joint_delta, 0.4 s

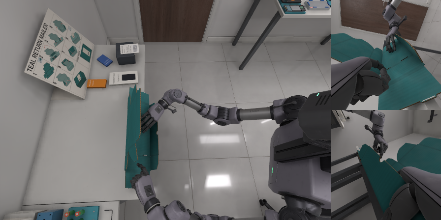R joints 42 -3 73 73 -69 -88, 698 -17 784, 56 59 -59, -6 73 68, 96, tips 16 -8 124, 26 105 124, 5 107 125, -16 107 122, -39 101 104. L joints 32 21 111 54 -76 -62, 637 261 857, 73 -3 -69, -26 92 -31, 0, tips 33 -78 94, 26 -110 121, 5 -40 64, -11 -37 59, -27 -36 55. Torso joints 199. Base. Camera 528 241 1667, 9 -39 -91, -95 -30 3

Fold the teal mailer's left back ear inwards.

R512499461508503488488t500499500i500500500m500478501r500500500l499501499 L525567440590549497500t501500500i500500500m500500500r500500501l500500500 B500500500
